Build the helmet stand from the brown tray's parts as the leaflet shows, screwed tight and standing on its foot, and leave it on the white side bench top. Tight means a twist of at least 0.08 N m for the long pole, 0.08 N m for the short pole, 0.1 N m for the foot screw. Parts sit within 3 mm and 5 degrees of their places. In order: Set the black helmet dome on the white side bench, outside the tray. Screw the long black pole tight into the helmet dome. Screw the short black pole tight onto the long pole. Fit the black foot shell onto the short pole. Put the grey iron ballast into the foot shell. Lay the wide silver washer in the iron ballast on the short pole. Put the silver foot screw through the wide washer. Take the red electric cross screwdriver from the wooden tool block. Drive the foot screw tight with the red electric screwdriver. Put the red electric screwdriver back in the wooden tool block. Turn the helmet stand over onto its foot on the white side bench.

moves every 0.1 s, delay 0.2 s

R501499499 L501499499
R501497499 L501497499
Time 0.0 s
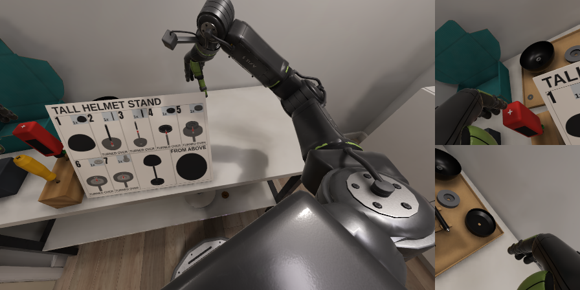C551 R483570371500600500447500585096t515488623i521606624m504606625r487607622l472604602e560563339 L380562309500600500553500415096t515512623i521394624m504394625r487393622l472396602e377559229 E469551

R501492499e499494500 L501492499e500494500
R500486499e499487500 L500486499e500487500
R500480499e500481500 L500480499e500481500
R500475499e499477501 L500476499e500478501
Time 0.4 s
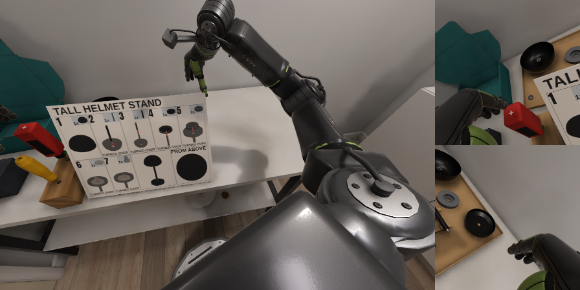C551 R483569371500600500447500585096t515488623i521606624m504606625r487607622l472604602e560564339 L380562309500600500553500415096t515512623i521394624m504394625r487393622l472396602e377559229 E469551

R501476499e498479501 L501476499e501479502
R501477499e498480500 L501477499e501480502
R500478499e499479500 L500478499e500479501
R500480499e500481500 L500480499e500481500
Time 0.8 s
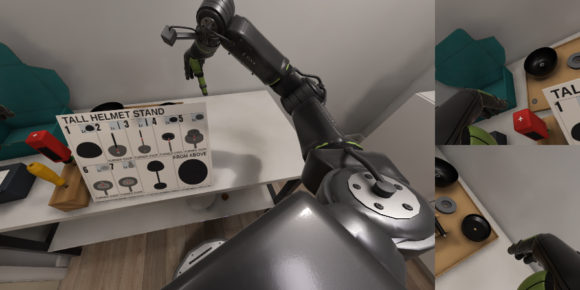C551 R483568371500600500447500585096t515488623i521606624m504606625r487607622l472604602e559563339 L380560309500600500553500415096t515512623i521394624m504394625r487393622l472396602e377559230 E469551

R501480499e499482500 L501480499e500481501
R501479499e499481500 L501479499e500481501
R501481499e500482500 L501481499e500482500
R500481499e499482500 L500481499e500482501
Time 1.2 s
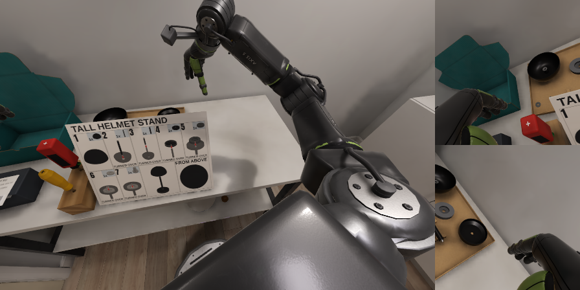C551 R483567371500600500447500585096t515488623i521606624m504606625r487607622l472604602e559563339 L380560309500600500553500415096t515512623i521394624m504394625r487393622l472396602e378559230 E469551

R500481499e499482500 L500481499e500483501
R500481499e499482500 L501480499e500482501
R501482499e500483500 L501482499e500483500
R501482499e500484500 L501482499e500484500
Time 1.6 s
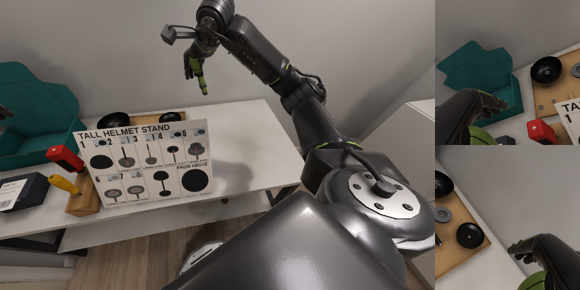C551 R483567371500600500447500585096t515488623i521606624m504606625r487607622l472604602e559563339 L380560309500600500553500415096t515512623i521394624m504394625r487393622l472396602e378558230 E469551

R501483499e499484500 L501483498e500485500
R501482499e499484500 L501483498e500484500
R501485498e500485499 L500485499e500485500
R500490498e501488499 L500490499e500488499
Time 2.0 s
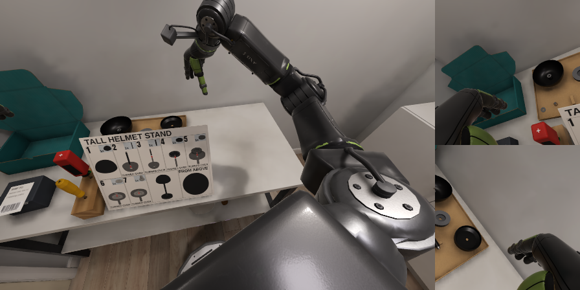C551 R483567371500600500447500585096t515488623i521606624m504606625r487607622l472604602e559563339 L381560309500600500553500415096t515512623i521394624m504394625r487393622l472396602e378558230 E469551

hold
hold
hold
hold
